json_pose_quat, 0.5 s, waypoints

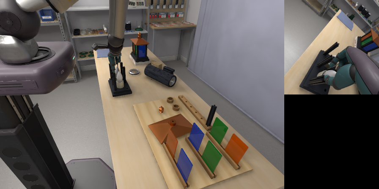R 263 386 172, 0 0 -100, -24 97 0, 13, tips 16 27 124, 15 67 126, 6 43 73, -10 40 66, -21 40 59. Base. Camera 367 -487 578, 7 82 -56, 100 -8 1
{"arm": {"position": [0.263, 0.386, 0.172], "rotation": [0.000, -0.121, 0.993, -0.001], "gripper": 0.013, "thumb": [0.016, 0.027, 0.124], "index": [0.015, 0.067, 0.126], "middle": [0.006, 0.043, 0.073], "ring": [-0.010, 0.040, 0.066], "little": [-0.021, 0.040, 0.059]}, "base": [0.000, 0.000, 0.000]}

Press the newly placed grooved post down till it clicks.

{"arm": {"position": [0.262, 0.385, 0.153], "gripper": 0.012, "thumb": [0.014, 0.027, 0.125], "index": [0.015, 0.066, 0.126], "middle": [0.006, 0.043, 0.074], "little": [-0.021, 0.039, 0.060]}}
